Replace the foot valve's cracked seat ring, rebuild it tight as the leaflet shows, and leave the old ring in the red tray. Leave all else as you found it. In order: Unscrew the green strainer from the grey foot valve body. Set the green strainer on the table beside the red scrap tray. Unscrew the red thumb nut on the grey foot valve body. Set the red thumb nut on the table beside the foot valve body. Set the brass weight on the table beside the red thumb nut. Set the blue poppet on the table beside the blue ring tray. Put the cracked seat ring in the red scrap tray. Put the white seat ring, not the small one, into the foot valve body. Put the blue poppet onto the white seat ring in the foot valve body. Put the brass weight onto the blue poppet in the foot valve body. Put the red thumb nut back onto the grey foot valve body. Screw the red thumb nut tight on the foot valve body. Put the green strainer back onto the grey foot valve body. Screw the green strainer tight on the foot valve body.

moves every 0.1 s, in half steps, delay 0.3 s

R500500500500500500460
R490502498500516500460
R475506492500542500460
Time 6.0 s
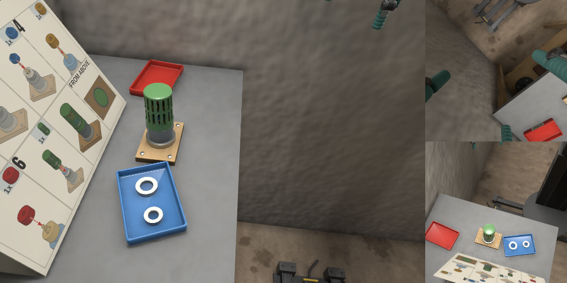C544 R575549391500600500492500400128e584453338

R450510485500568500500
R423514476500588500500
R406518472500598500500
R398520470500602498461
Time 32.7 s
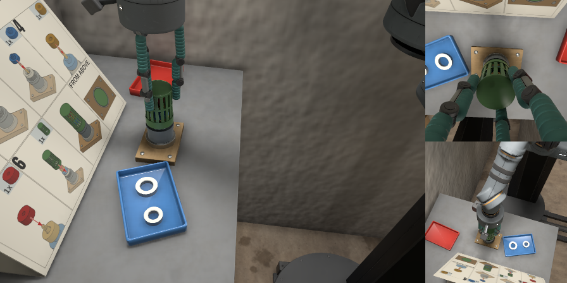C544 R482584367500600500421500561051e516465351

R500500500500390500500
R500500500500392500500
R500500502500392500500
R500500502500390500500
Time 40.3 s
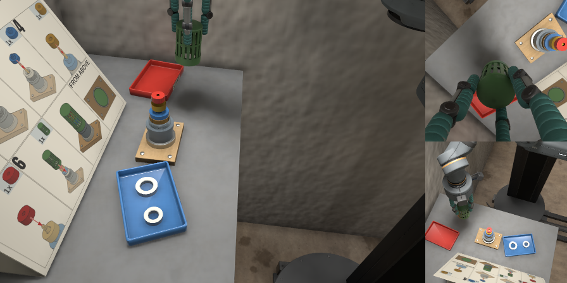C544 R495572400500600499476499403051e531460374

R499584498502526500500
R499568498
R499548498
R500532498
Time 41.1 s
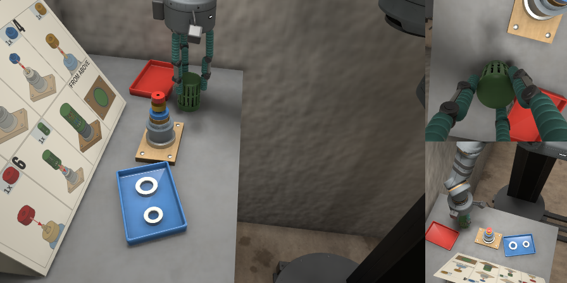C544 R495600400500600500437500422051e519476381

R498506500502500500506
R500502500502500500511
R500500500
hold
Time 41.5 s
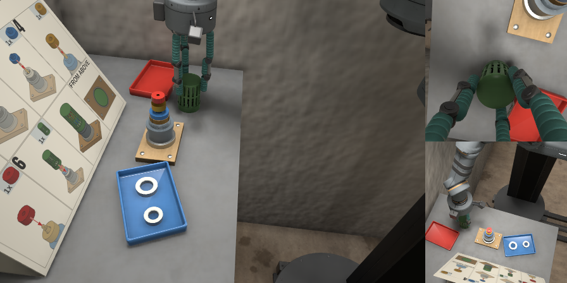C544 R495600400500600500437500423051e519477381

hold
hold
hold
hold
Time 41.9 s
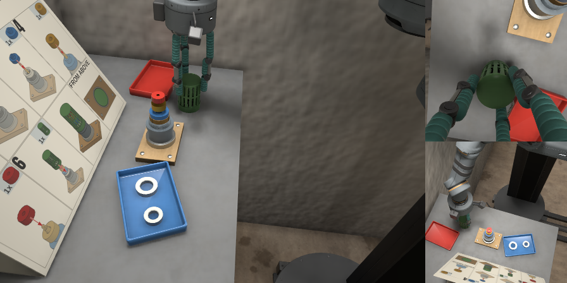C544 R495600400500600500437500423058e519476381

R500494500
R500484500
R500470500
R500458500
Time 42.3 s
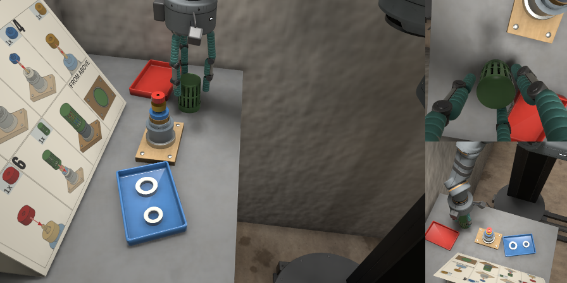C544 R495599400500600500437500423063e520476381

R500446500
R500438498500504500477
R498438491498526500500
R494442484498552500500
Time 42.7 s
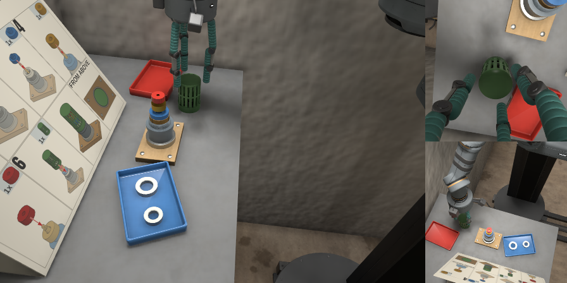C544 R495591400500600500437500423063e523470378

R487452472500578498500
R484464457500598498500
R481480444500606500500
R478492439500606500500
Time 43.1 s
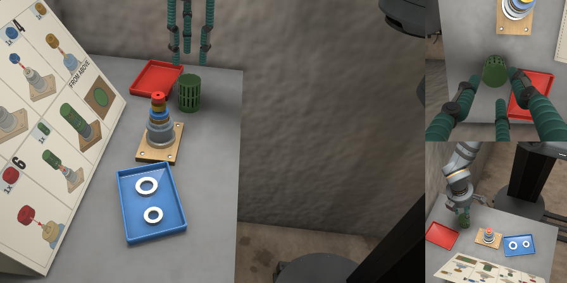C544 R493578397500600500414500450040e527463372

R477498436500606500500
R477500436500606500500
R479500437500606500500
R480500441500606500500
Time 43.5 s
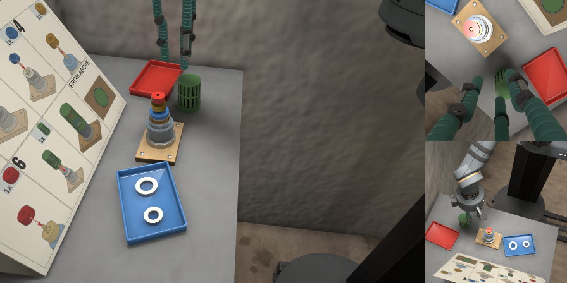C544 R488575384500600500404500527040e524461361

R482502450500606500500
R486504459498606500500
R491510471498606500500
R494516482500602500500e490508489
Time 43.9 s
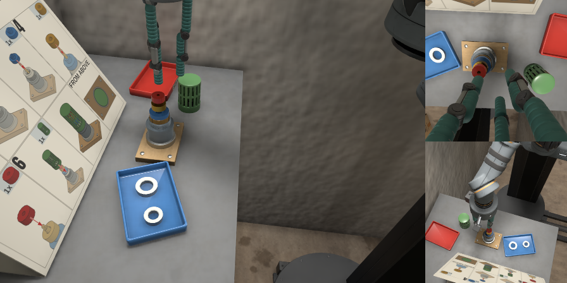C544 R484575372500600500452500588040e521462350

R498518491500580500500
R499514498500552500500
R498508500500528500500
R500502500
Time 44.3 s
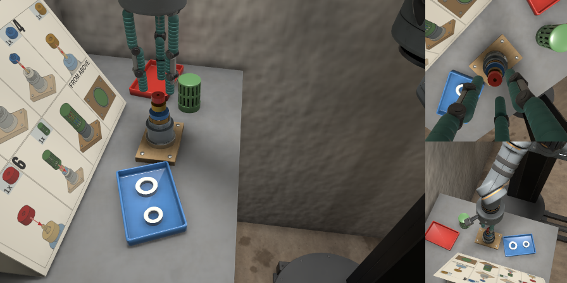C544 R482578367500600500521500598040e519463347

hold
hold
hold
R500512498500506500500
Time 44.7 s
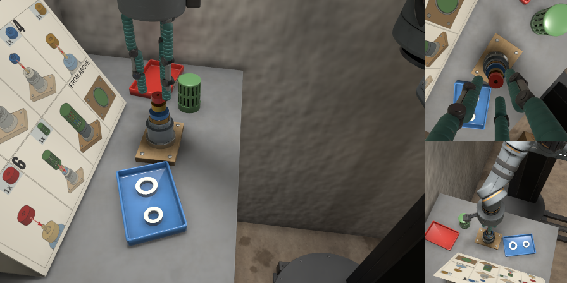C544 R482579367500600500533500594040e519464347

R500522498500512500500
R500522500500514500500
R500516502500512500500
R500510500
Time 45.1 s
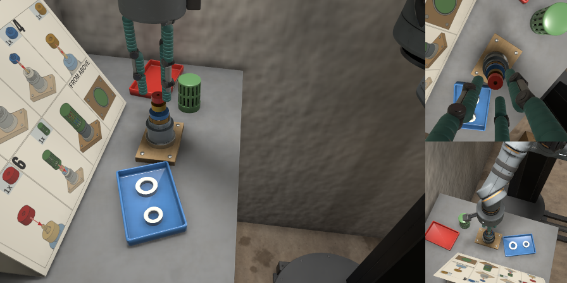C544 R482582367500600500537500593040e518466348

R500504500502502500500
hold
R500500498500500500474
hold
